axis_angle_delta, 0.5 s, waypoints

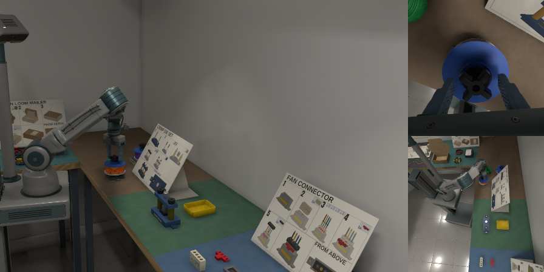R 406 298 962, 2 0 -100, 66 -75 1, 62. Camera 164 -1706 1670, 33 90 -28, 94 -33 5

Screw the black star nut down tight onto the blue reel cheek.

position: 0.0 0.0 0.0; rotation: 0.01 0.02 -1.00 4.5; gripper: 2.2
